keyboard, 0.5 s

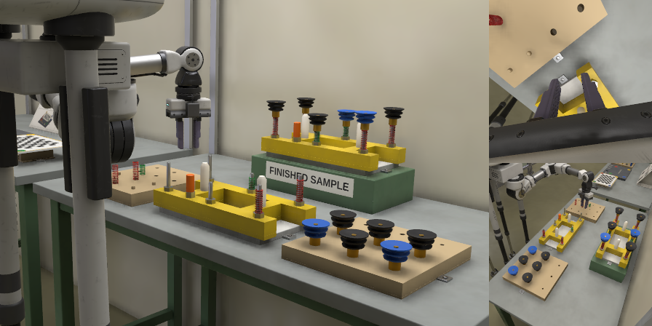R -143 291 1613, 1 100 0, 92 0 39, 32. Base. Camera 407, 0 21 98, 100 -2 0

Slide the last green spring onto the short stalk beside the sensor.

> a90 f8 w75
